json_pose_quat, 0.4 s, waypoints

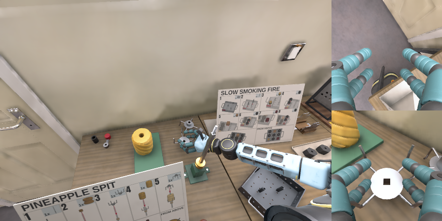R 480 -192 69, 64 60 -48, 68 -73 0, 45, tips 19 -30 131, 19 30 131, -19 33 131, -19 -33 131. L 317 536 339, 20 29 -94, 82 -57 0, 44, tips 18 30 131, 19 -30 131, -19 -30 131, -19 30 131. Base. Head -13 47. Camera 130 -17 688, 67 -15 -73, -22 -98 0
{"right": {"position": [0.480, -0.192, 0.069], "rotation": [0.186, -0.801, -0.315, -0.473], "gripper": 0.045, "thumb": [0.019, -0.030, 0.131], "index": [0.019, 0.030, 0.131], "middle": [-0.019, 0.033, 0.131], "ring": [-0.019, -0.033, 0.131]}, "left": {"position": [0.317, 0.536, 0.339], "rotation": [0.083, -0.873, -0.454, -0.159], "gripper": 0.044, "thumb": [0.018, 0.030, 0.131], "index": [0.019, -0.030, 0.131], "middle": [-0.019, -0.030, 0.131], "ring": [-0.019, 0.030, 0.131]}, "base": [0.000, 0.000, 0.000], "head": [-0.219, 0.817]}

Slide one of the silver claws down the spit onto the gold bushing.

{"right": {"position": [0.479, -0.191, 0.119], "rotation": [0.190, -0.799, -0.322, -0.471], "thumb": [0.019, -0.031, 0.132], "index": [0.019, 0.031, 0.131], "middle": [-0.019, 0.019, 0.129], "ring": [-0.019, -0.019, 0.128]}, "left": {"middle": [-0.019, -0.031, 0.131], "ring": [-0.019, 0.031, 0.131]}}
